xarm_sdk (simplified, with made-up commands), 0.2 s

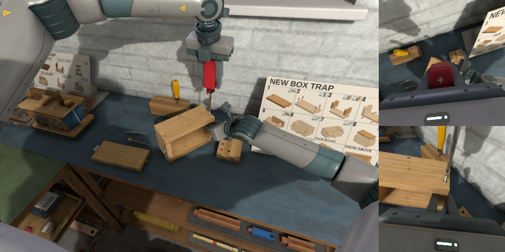R 694 -48 67, 53 61 -59, 76 -65 0, 19. L 691 -57 283, 23 -4 -97, -16 -99 0, 42. Base. Camera 131 -166 636, 67 24 -70, 30 -95 -4
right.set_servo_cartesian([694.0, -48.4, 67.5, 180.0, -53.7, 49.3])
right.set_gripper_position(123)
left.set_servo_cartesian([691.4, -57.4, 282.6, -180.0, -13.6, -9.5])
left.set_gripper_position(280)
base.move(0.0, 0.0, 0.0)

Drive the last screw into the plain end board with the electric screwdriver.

right.set_servo_cartesian([694.0, -48.2, 67.3, 180.1, -53.8, 49.1])
right.set_gripper_position(0)
left.set_servo_cartesian([691.7, -57.6, 276.6, -180.0, -13.5, -9.5])
left.set_gripper_position(217)
base.move(0.1, 0.2, 0.0)
